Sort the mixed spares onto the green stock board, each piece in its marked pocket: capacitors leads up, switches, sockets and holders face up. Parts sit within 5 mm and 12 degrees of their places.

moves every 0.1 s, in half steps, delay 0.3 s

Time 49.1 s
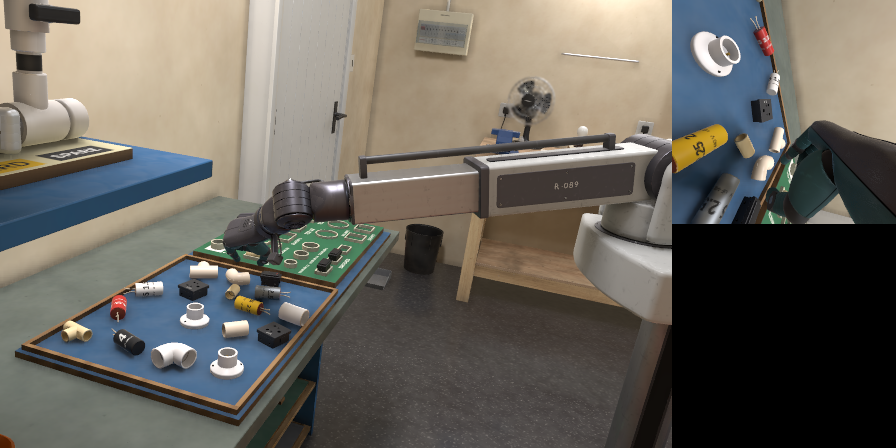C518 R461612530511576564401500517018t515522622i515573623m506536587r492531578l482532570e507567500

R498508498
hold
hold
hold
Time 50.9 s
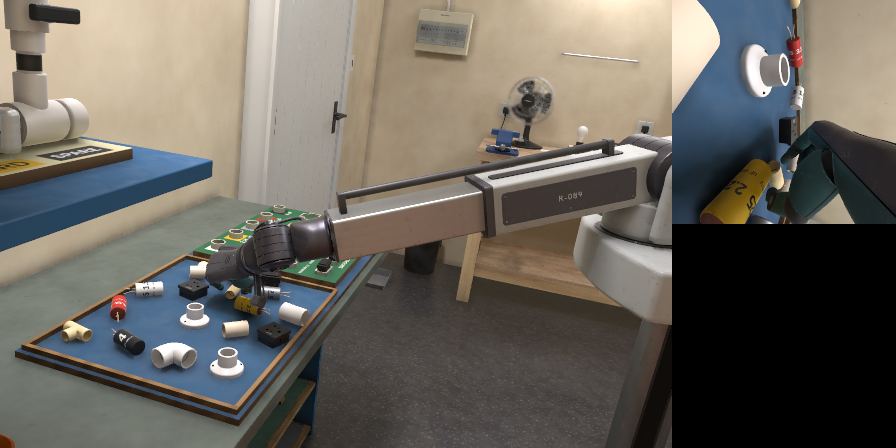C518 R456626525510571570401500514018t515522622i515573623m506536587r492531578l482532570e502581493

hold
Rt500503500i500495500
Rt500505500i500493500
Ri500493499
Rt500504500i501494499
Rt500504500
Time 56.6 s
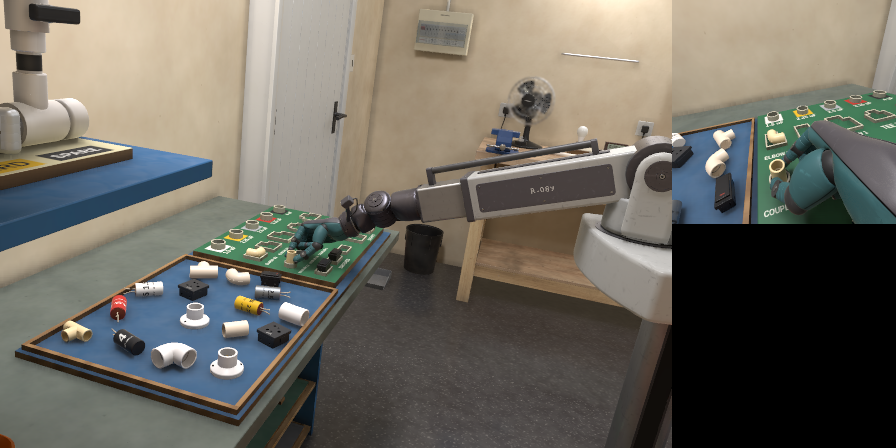C518 R485620566447571453433499574000t515535622i515566623m507532570r492529564l483531557e553579562

Rt500504499i500495499
R498500500500498500500t500499500i500501500r500500501
Rr500499500
Ri500501500r500500499
Rt500499500i500501500r500500499
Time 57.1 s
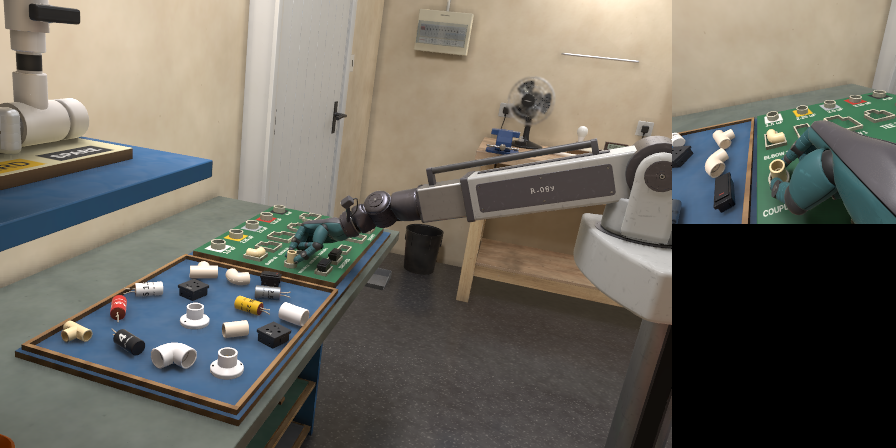C518 R485620566447571453433499574000t515534622i515566623m507532570r492529564l483531557e554579562

Rt500498500i500502500
Rt500493500i500505500m500500503r500500502l500500502
Rt500488500i500509500r499500505
R500490498t500486500i500511500m500502510r499502508l499501506
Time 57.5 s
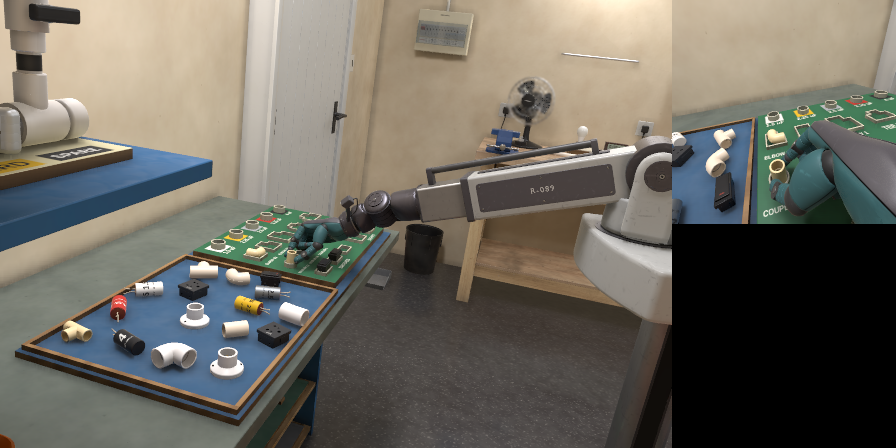C518 R485620566447571453432498574003t515532622i515568623m507532570r493528564l483531557e553579562

R499478496500502500500t500487500i500512500m500502507r499501506l499501510
R498468490502506500500t500488500i500511500r499502508
R498464482502510498500i500506500m500503508r500501503l500500506
R499468474501514496500t500496500i500501500r500501503l500501504
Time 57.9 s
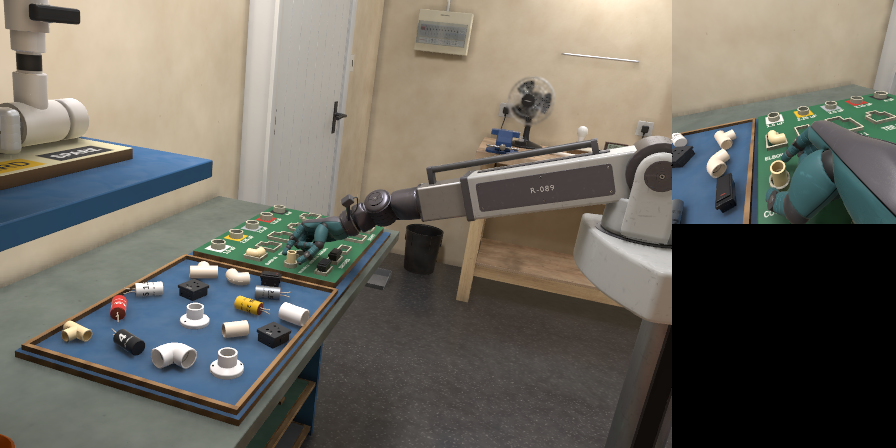C518 R485619566447571453432498574018t515522622i515577623m507532575r492529569l483531560e554578562

R498476468503516495500r500501502
R497484466503516495500l500501502
R497488464503516495500
R497494464503516493500
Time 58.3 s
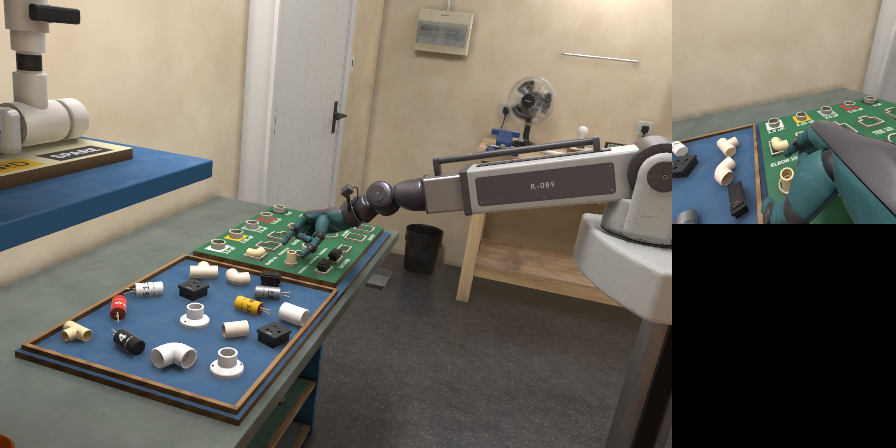C518 R485612562445573458439499579036t515510622i515586623m507536585r492531577l482532569e554572556

R496496462503518493500
R497498456503520493500
R498498449504524491500
R495500434504532489500
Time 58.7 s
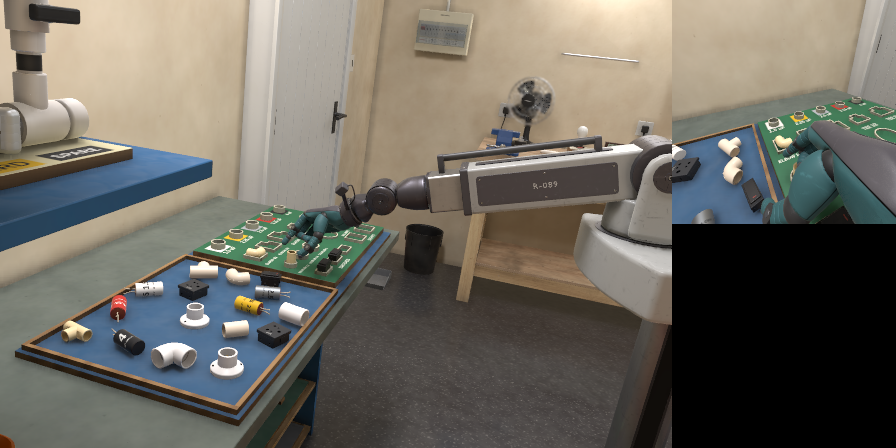C518 R485610555444576467448499585036t515510622i515586623m507536586r491531578l482532570e553568545

R493500416505540485500
R492500400505548483500
R493498391504552481500
R493498393502550481500
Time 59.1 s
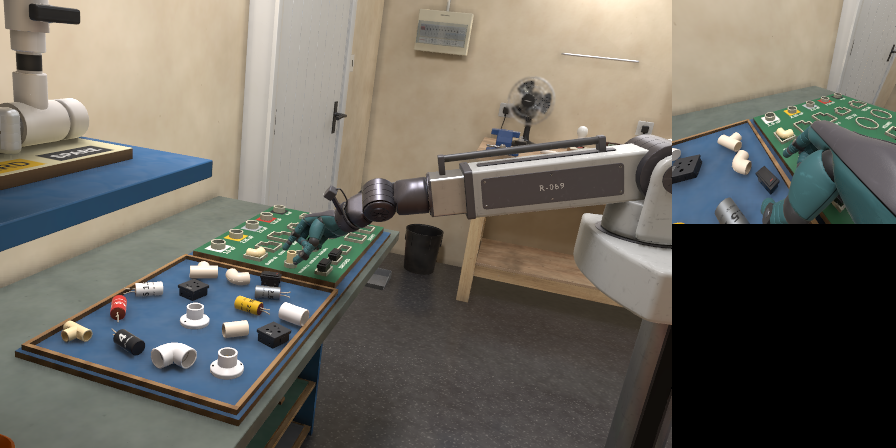C518 R484610543444580480466499594036t515510622i515586623m507536586r491531578l482532570e550566530

R493500402498546480500
R493502412496544482500
R493502416496540482500
R492504420495538483500
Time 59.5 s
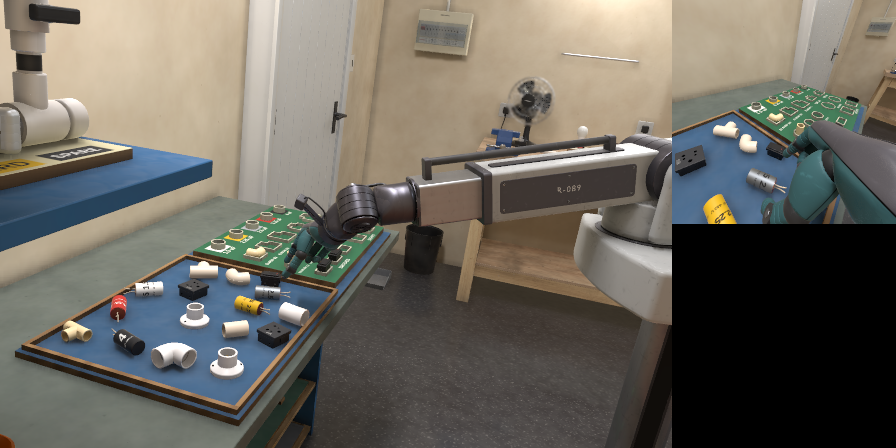C518 R484609525449586500497499600036t515510622i515585623m507536586r491531578l482532570e537563501

R493504424493538483500
R493508426493538485500
R493510424493538485500
R494516430491534485500
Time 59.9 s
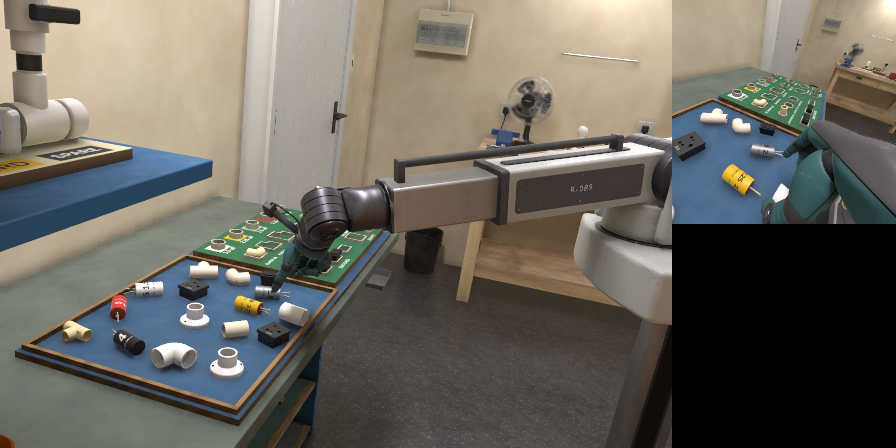C518 R483609505462592513530499595036t515510622i515585623m507536586r491531578l482532570e522561481

R493522436491532487500
R495528454492524489500
R496532470493516493500
R499524486
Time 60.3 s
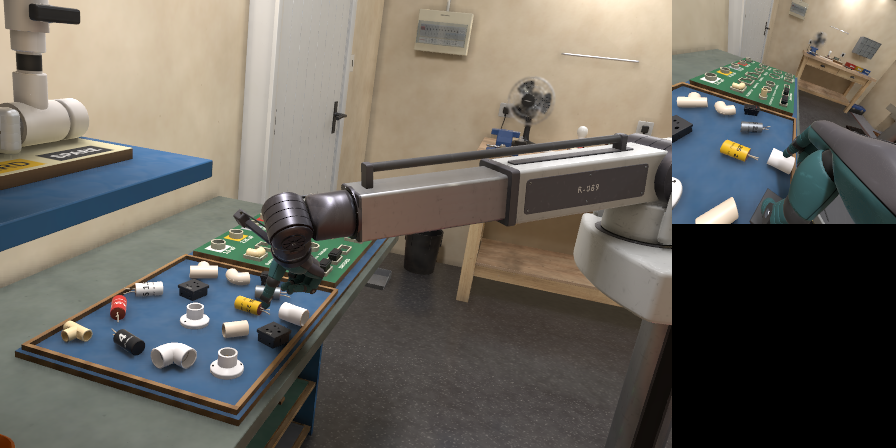C518 R483612490474595517553499585036t515510622i515585623m507536586r491531578l482532570e508561467

R499512496497502496500
hold
hold
hold
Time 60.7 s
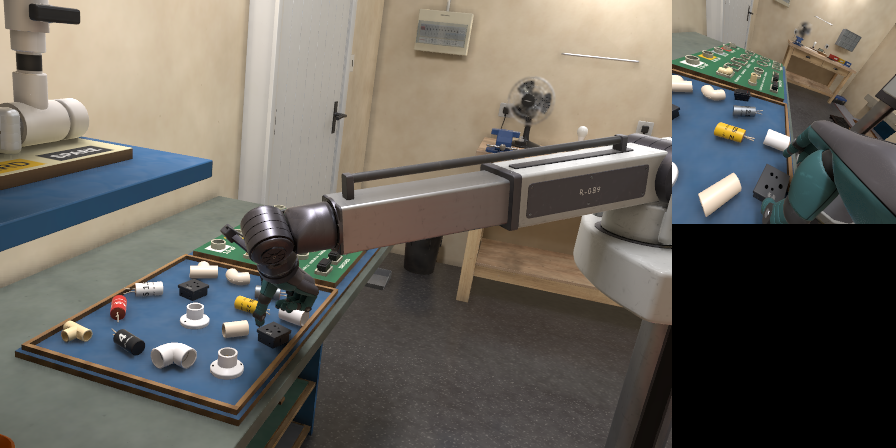C518 R482617484479596517562500579036t515510622i515585623m507536586r491531578l482532570e501565461

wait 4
R500510502
R500520502498500500500
R500530502
R500534502
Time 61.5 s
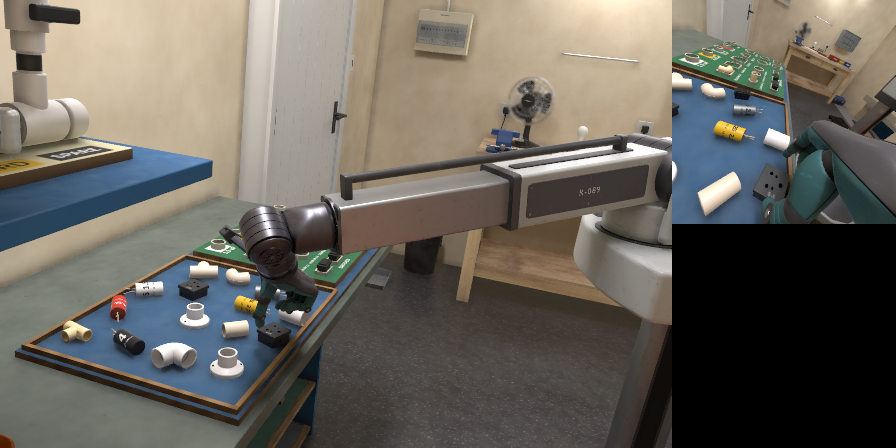C518 R482617484480597516562499579036t515510622i515585623m507536586r491531578l482532570e501566461

R498530502
R498520502
R500510502
hold
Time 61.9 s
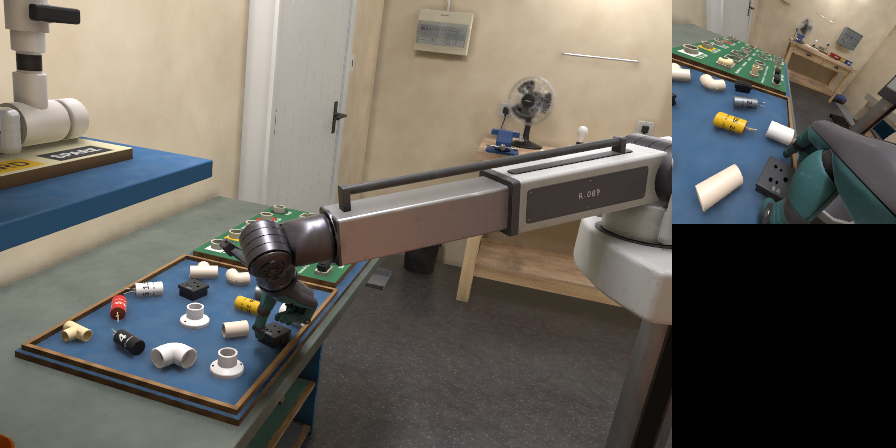C518 R483624484480597516562500579036t515510622i515585623m507536586r491531578l482532570e501570462

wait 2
Rt500502500i499496500
Rt500504500i499495500
Ri500495500
Ri500494500
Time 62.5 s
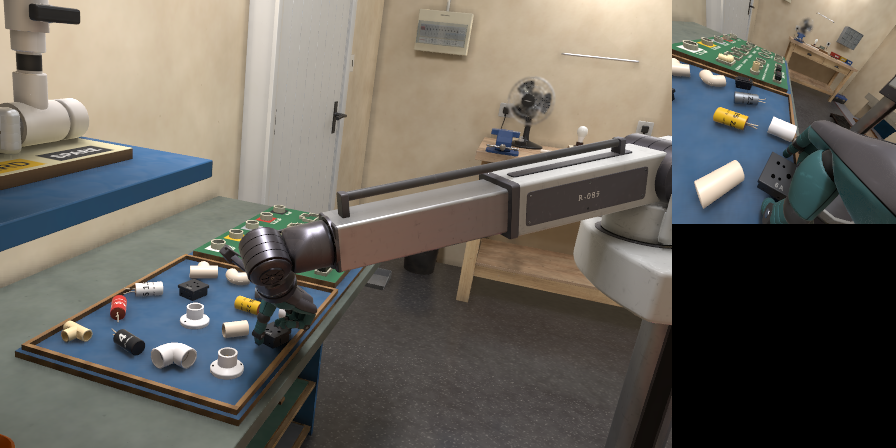C518 R483626484480597516562500579036t515510622i515585623m507536586r491531578l482532570e501573462

Ri500494500
Rt500502500i500495500
Rt500503500i500495500
Rt500503500i500496500
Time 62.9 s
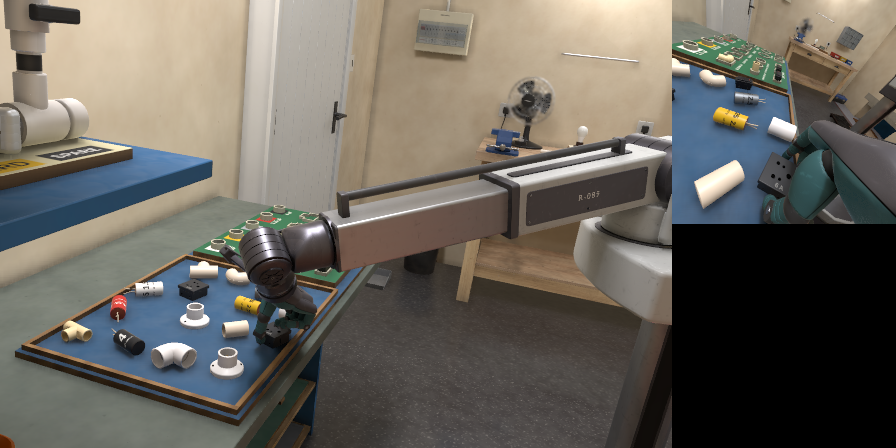C518 R483626484480597516562500579029t515514622i515579623m507536586r491531578l482532570e501573462

Rt500503500i500496500
Ri500497500
Rt501507499i501493499m500499498r500499497l501500499
Rt501512498i501488499m500498496r500499496l502499496
